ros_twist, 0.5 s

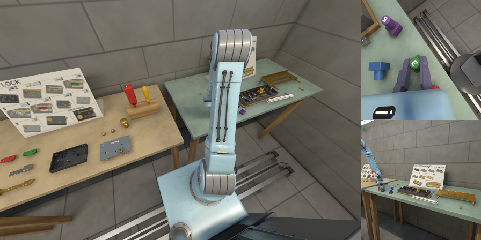R 335 -311 33, -30 -69 -66, -92 40 0, 20. Base. Camera 9 157 614, 57 -23 -79, -38 -93 0

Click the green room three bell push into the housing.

twist: {linear: {x: 0.000, y: 0.000, z: 0.025}, angular: {x: 0.00, y: 0.00, z: 0.00}}
gripper: {position: 0.010}
cmd_vel: {linear: {x: 0.000, y: 0.000}, angular: {z: 0.000}}
